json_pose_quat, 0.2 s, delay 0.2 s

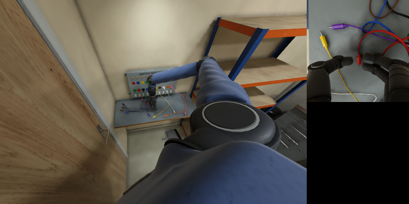R 643 -584 34, -2 -5 -100, 94 -33 0, 23, tips 0 -23 159, 15 22 160, -15 22 160. Base. Head -44 46. Camera 113 -66 908, 49 -48 -73, -70 -72 0
{"arm": {"position": [0.643, -0.584, 0.034], "rotation": [0.015, 0.816, 0.577, -0.025], "gripper": 0.023, "thumb": [0.000, -0.023, 0.159], "index": [0.015, 0.022, 0.160], "middle": [-0.015, 0.022, 0.160]}, "base": [0.000, 0.000, 0.000], "head": [-0.772, 0.809]}

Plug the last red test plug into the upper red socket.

{"arm": {"position": [0.646, -0.582, 0.006], "rotation": [0.015, 0.792, 0.610, -0.025], "gripper": 0.021, "thumb": [0.000, -0.022, 0.159], "index": [0.015, 0.020, 0.160], "middle": [-0.015, 0.019, 0.160]}}
